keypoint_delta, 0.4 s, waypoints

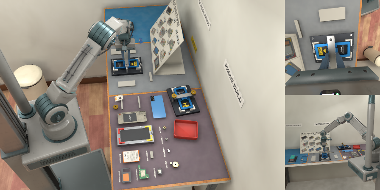R -92 1149 1199, 1 100 0, -99 1 -11, 22. Base. Camera 1238, 0 78 62, 100 0 0

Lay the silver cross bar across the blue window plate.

R501510499493499500509499501 B500500500
